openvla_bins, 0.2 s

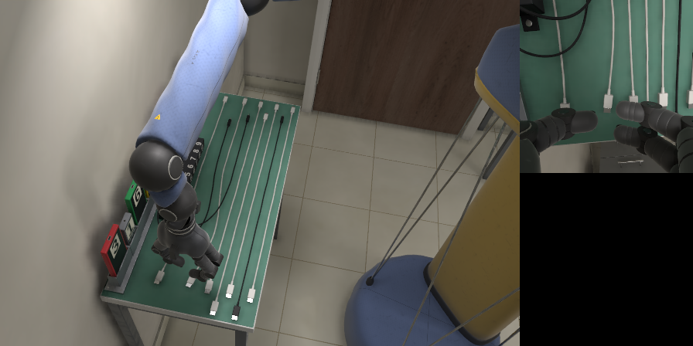R -162 213 1117, -3 62 79, 94 29 -19, 18, tips 0 -21 159, 15 20 160, -15 20 160. Base. Camera 1889, 4 -61 -79

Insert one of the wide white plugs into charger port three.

128 129 132 128 128 128 32 128 128 128 128 128 128 128 128 128 128 128 128
